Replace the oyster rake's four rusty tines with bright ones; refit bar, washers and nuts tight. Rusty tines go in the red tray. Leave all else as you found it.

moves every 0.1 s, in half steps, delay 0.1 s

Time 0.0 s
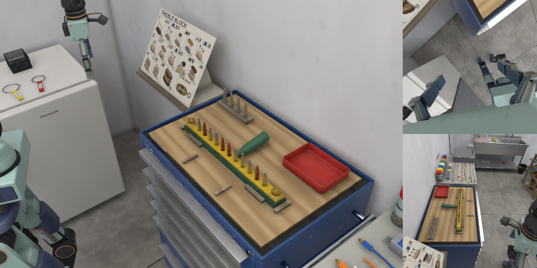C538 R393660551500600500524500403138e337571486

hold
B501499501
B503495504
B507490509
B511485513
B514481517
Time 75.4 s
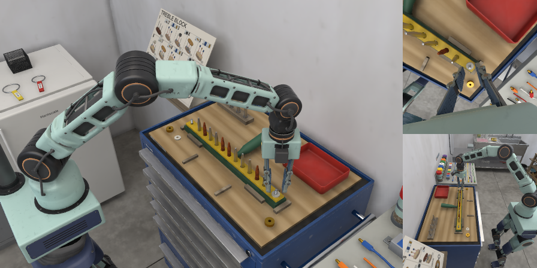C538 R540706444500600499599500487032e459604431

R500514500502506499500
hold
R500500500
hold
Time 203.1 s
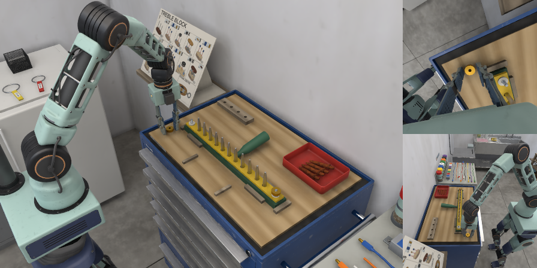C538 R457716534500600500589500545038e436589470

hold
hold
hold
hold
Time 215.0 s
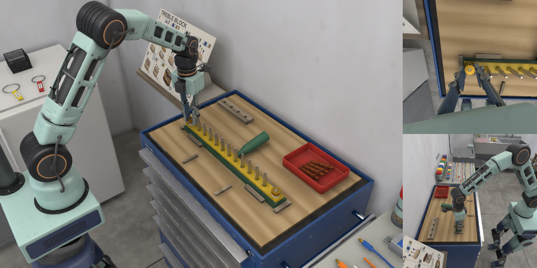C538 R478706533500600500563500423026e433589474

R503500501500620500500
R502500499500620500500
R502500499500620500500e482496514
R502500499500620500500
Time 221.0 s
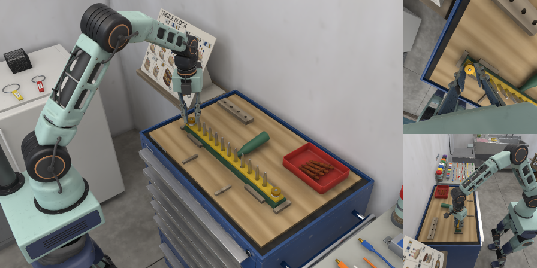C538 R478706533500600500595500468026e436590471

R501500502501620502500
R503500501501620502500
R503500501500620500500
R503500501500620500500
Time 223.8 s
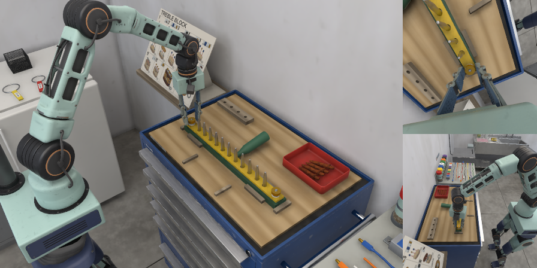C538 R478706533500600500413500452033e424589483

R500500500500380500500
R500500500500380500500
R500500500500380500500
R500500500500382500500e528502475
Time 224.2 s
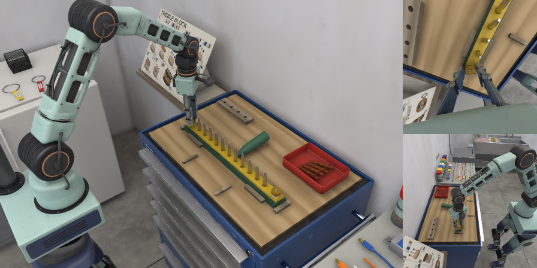C538 R478706533500600500484500401033e428589478

R500500500500382500500
R500500500500380500500
R500502500500382500500
R500502500500380500500
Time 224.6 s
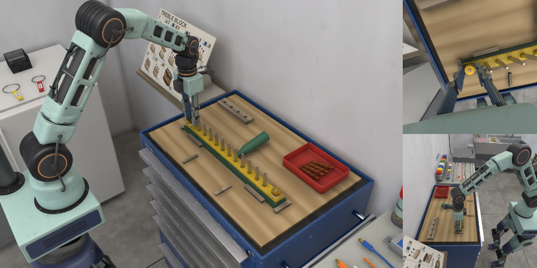C538 R478706533500600500574500433033e435590472

R500500500500380500500
R500500500500380500500
R500500500500380500500
R500500500500382500500
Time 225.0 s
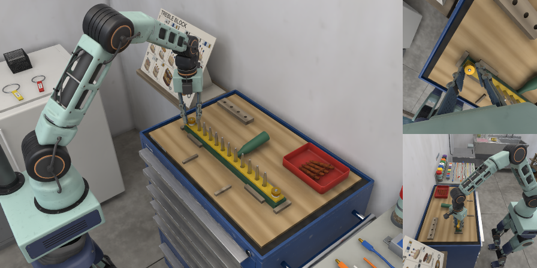C538 R478706533500600500600500506033e439591469

R500500500500382500500e528514472
R500500500499382498500
R499500498499382498500
R498500501500380500500
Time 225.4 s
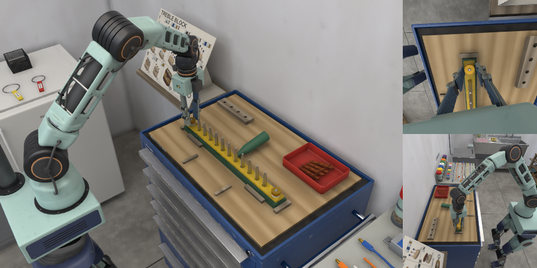C538 R478706533500600500558500581033e445594464

R500502500500380500500
R502502499500388500467
R500500500500430500500
R500500500500474500500
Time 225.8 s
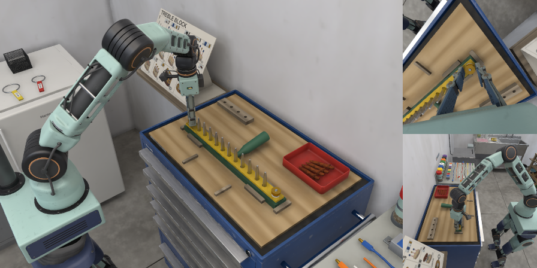C538 R477707533500600500480500598030e450597460

hold
hold
hold
R499500498500510500500
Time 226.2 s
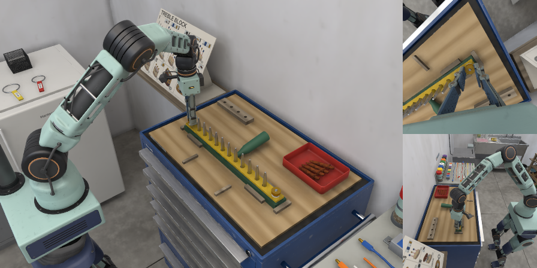C538 R477706533500600500475500597025e451598459

R499500498500550500500
R499500498500594500500e482486514
R500500500501614502500
R500500500501618502500
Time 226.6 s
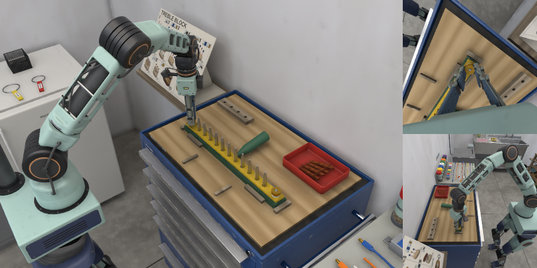C538 R478706533500600500522500598025e449596461

R500500500500620500500
R498500501500620500500
R500500500500620500500
R501500502500620500500
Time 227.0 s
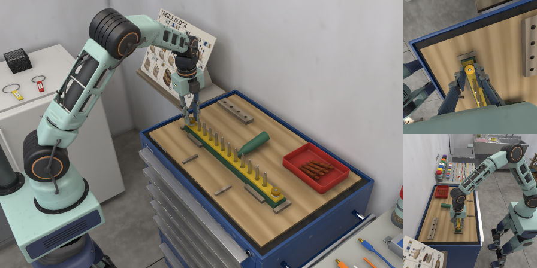C538 R478706533500600500594500534025e441592467

R501500502500620500500
R501500502501620502500
R501500502501620502500
R501500502500620500500
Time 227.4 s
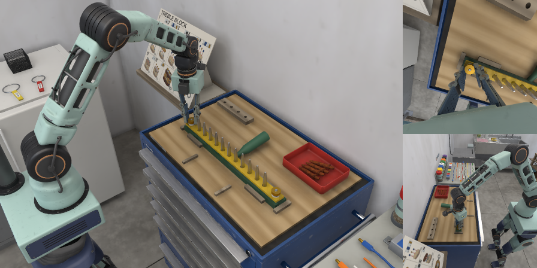C538 R478706533500600500590500457025e437590471

R503500501500618500500
R503500501500620500500
R503500501500620500500
R503500501500620500500
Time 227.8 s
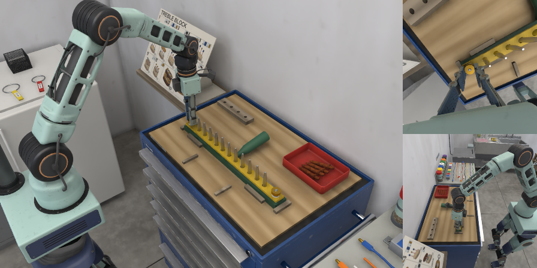C538 R478706533500600500513500401025e430589477

R503500501500620500500
R504500498500622500500e483500515
R504500498500620500500
R504500498500620500500
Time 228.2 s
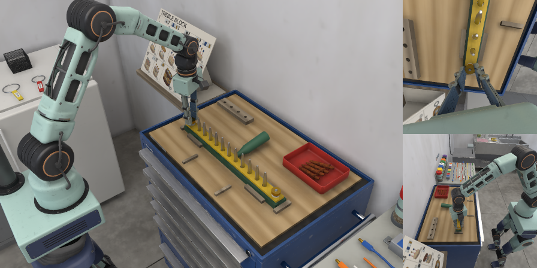C538 R478706533500600500438500421025e427589480

R504500498500618500500
R502500499500620500500
R501500497498620501500
R501500497498612501500
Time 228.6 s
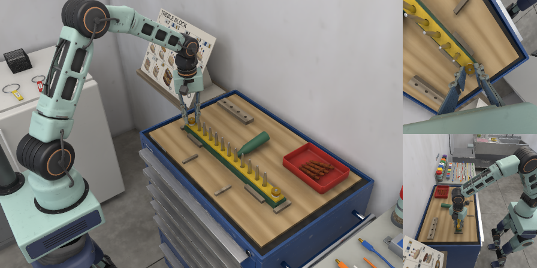C538 R478706533500600501400500498025e422589484

R501500497498570501500
R501500497498526501500
hold
hold
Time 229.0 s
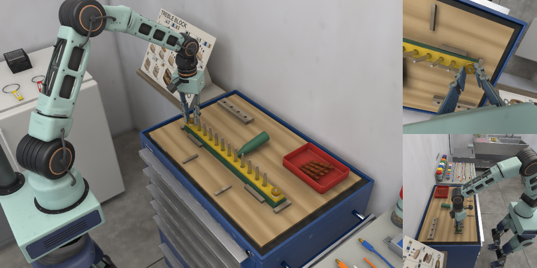C538 R478706533500600500408500540025e419590487

R501500497500500500510
R501500497500500500509
hold
hold
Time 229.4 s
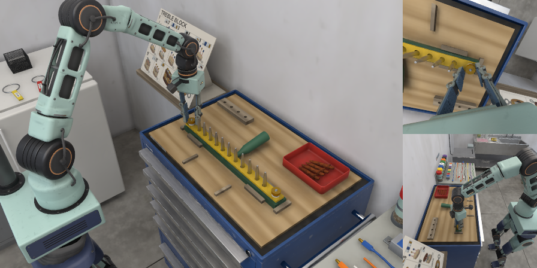C538 R479706533500600501409500540034e419590487

R498500501498492501500
R498500501500450500500
R500500500500404500500
R502500499500384500500
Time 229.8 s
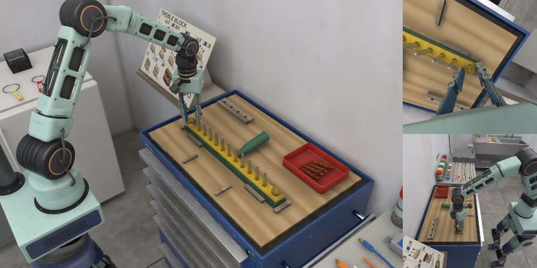C538 R478706533500600500400500505034e421589485

R500500500500382500500
R500500500500380500500
R500500500502380499500
R501500502502380499500e527498473
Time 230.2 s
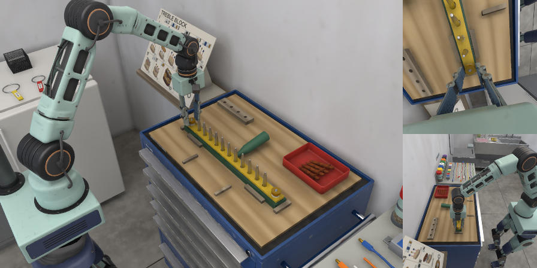C538 R478706533500600500425500434034e425589482

R500500500500380500500
R500500500500380500500
R500500500500380500500
R499500498500380500500
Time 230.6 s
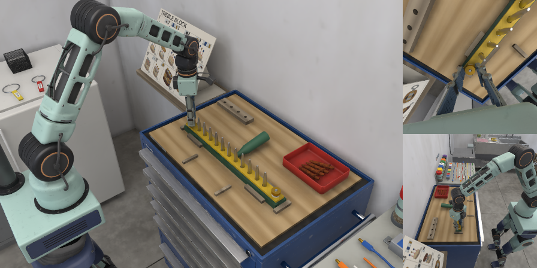C538 R478706533500600500506500400034e430589477

R499500498500380500500
R500500500500380500500
R500500500499380498500
R500502500499382498500
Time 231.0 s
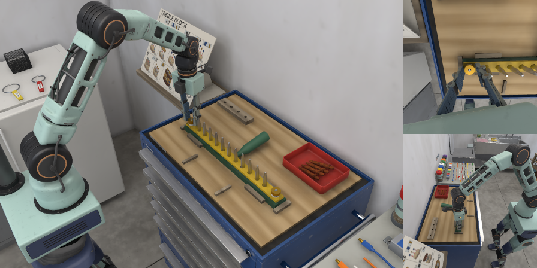C538 R478706533500600500582500443034e435590472

R500502500500382500500e530510476
R500500500500380500500
R502500499500380500500
R498500501500380500500
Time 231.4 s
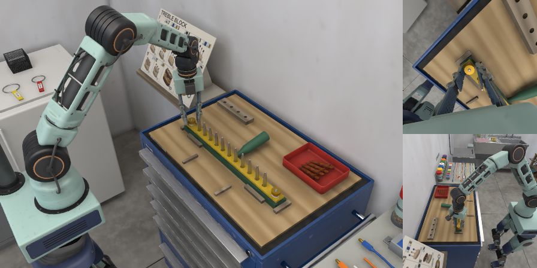C538 R478707533500600500592500539034e442592466

R501500502499390498466
R500500500499432498500
R500500500500474500500
hold
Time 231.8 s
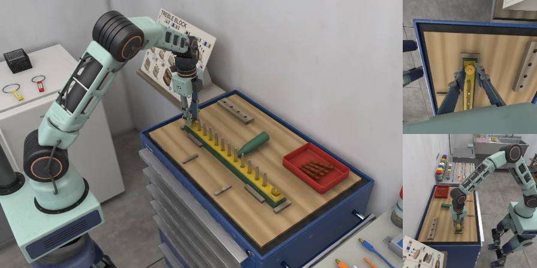C538 R478707533500600500560500580027e445593464

hold
hold
R500500500500510500500
R500500500500550500500
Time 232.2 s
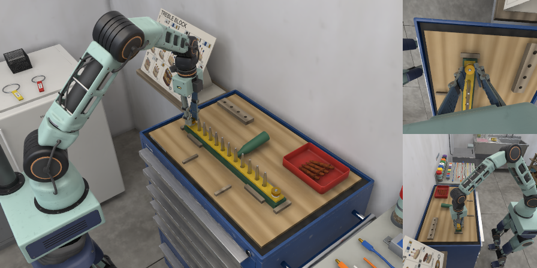C538 R478707533500600500560500580026e445594464

R500500500500594500500
R500500500501616502500
R501500502501620502500
R501500502500620500500e479494520
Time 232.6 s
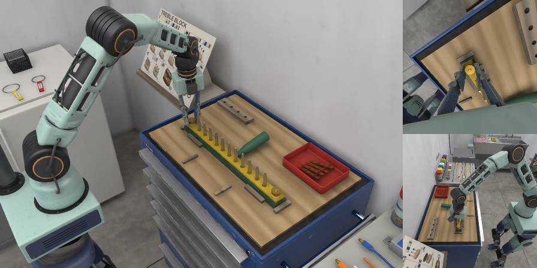C538 R478707533500600500597500523026e441592467

R501500502500618500500
R503500501501620502500
R503500501501620502500
R503500501500618500500
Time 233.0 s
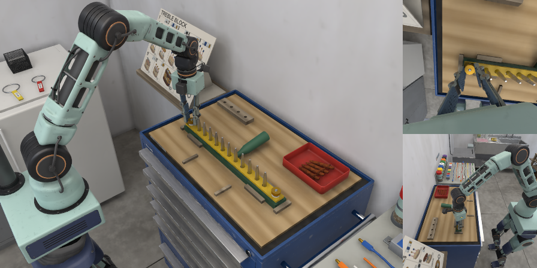C538 R478707533500600500579500439026e436590471

R503500501500620500500
R503500501500620500500
R503500501500620500500
R503500501500620500500
